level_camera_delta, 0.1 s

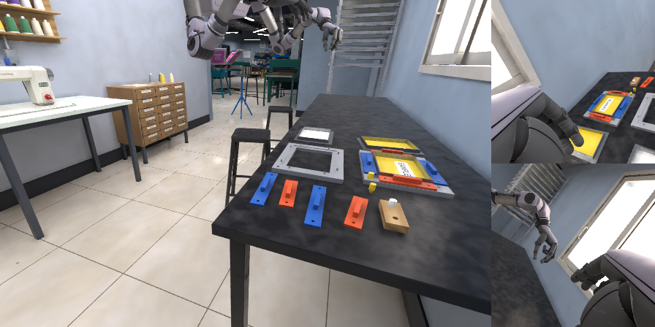R 170 -121 997, 45 83 33, 67 -56 49, 96, tips 15 -12 123, 26 105 124, 5 106 125, -16 106 122, -40 102 103. L 413 -68 1288, -14 94 -32, -54 19 82, 14, tips 15 -32 125, 22 -61 126, 5 -61 125, -11 -40 67, -27 -37 60. Base. Camera 1132, 1 40 92, 100 -2 0

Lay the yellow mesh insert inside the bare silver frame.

R500500500500500500500 L500500500500500500499i500500500m500500500r500499499l500500499 B500518433
